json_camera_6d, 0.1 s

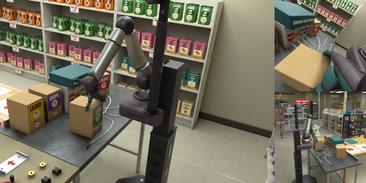R -267 82 1458, -28 84 47, 37 -36 85, 96, tips 14 -15 121, 23 120 114, 4 120 117, -12 121 113, -28 112 97. Base. Camera 885, 9 -91 -41
{"arm": {"position": [-0.267, 0.082, 1.458], "rotation": [-0.885, -0.414, 0.213, 0.374, -0.360, 0.855], "gripper": 0.096, "thumb": [0.014, -0.015, 0.121], "index": [0.023, 0.120, 0.114], "middle": [0.004, 0.120, 0.117], "ring": [-0.012, 0.121, 0.113], "little": [-0.028, 0.112, 0.097]}, "base": [0.000, 0.000, 0.000]}

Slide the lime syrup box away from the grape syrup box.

{"arm": {"position": [-0.264, 0.072, 1.455], "rotation": [-0.877, -0.422, 0.230, 0.397, -0.366, 0.842], "gripper": 0.096, "thumb": [0.019, 0.035, 0.123], "index": [0.020, 0.096, 0.122], "middle": [0.004, 0.103, 0.120], "ring": [-0.012, 0.114, 0.116], "little": [-0.028, 0.113, 0.096]}, "base": [0.000, 0.000, 0.000]}
